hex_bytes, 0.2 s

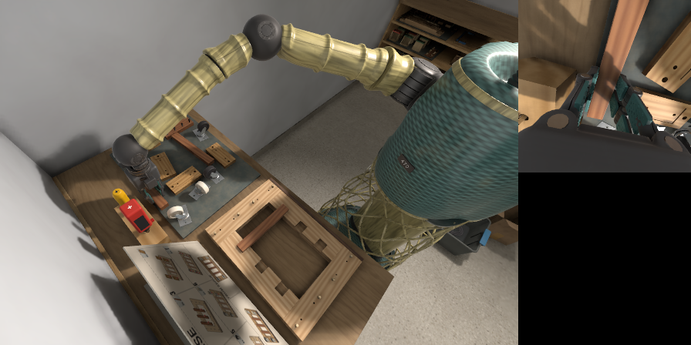R -312 760 429, -1 100 0, 69 1 72, 29. Base. Camera 1652, 6 81 58, 100 -8 0

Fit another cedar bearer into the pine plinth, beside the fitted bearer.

7F77FE7FD800800800FFF800800800
